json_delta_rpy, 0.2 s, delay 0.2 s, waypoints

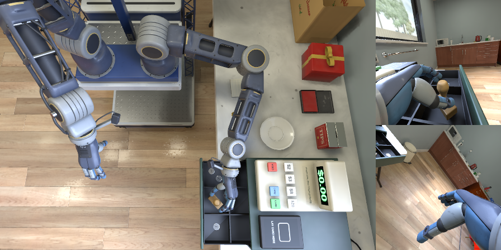R 633 2 299, 0 0 -100, 100 0 0, 81, tips 13 -10 103, 18 89 104, 3 90 105, -11 90 102. L 770 369 83, 58 -52 -63, -80 -52 -31, 53, tips 13 -6 105, 20 -72 106, 5 -72 105, -8 -34 55. Camera 694 261 974, -24 -1 -97, 0 100 -1

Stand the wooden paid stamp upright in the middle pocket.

{"right": {"position": {"x": 0.1, "y": -0.2, "z": -0.3}}, "left": {"position": {"x": -7.2, "y": 3.4, "z": 12.8}, "grip": 0.78, "thumb": {"thumb_x": -0.1, "thumb_y": 6.0, "thumb_z": -0.9}, "index": {"index_x": 0.0, "index_y": -6.6, "index_z": -0.8}, "middle": {"middle_x": 0.0, "middle_y": -7.1, "middle_z": 0.0}, "ring": {"ring_x": 0.0, "ring_y": 0.0, "ring_z": 0.6}}}
